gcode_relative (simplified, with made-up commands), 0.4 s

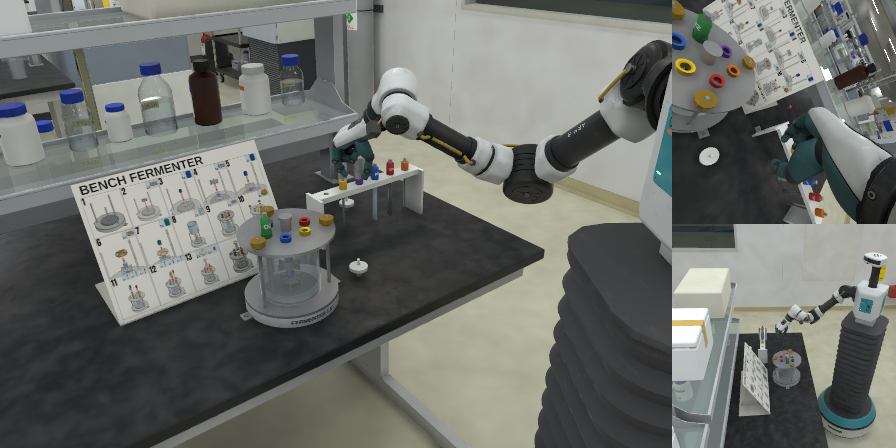R 477 -479 232, -7 -21 -98, 94 -35 0, 18, tips 16 24 124, 15 70 125, 7 43 74, -10 40 66, -22 39 60. Base. Camera 465 672 710, 4 -89 -46, -100 -3 -4

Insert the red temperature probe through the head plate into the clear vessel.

G91 G1 X0.5 Y0.6 Z0.0 A0.0 B0.0 C0.0 S17.9
M100 (base) -45.7 -57.9 2.8
